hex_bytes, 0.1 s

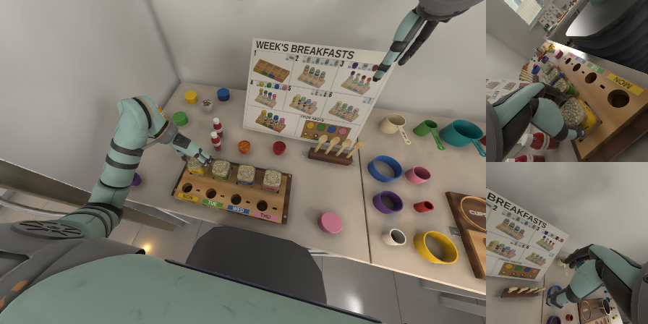R 258 179 295, 0 100 0, 75 0 66, 63, tips 12 1 105, 18 77 106, 3 77 105. L -165 451 252, 1 100 -1, -97 1 24, 48, tips 13 -9 104, 18 -69 105, 4 -70 105. Base. Head 13 52. Camera 1325, -3 87 49, 100 3 0

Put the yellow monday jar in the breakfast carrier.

80080080080080080038580080080080080080080080080080580180E80080080097A800800800800800800800800800800800800800800
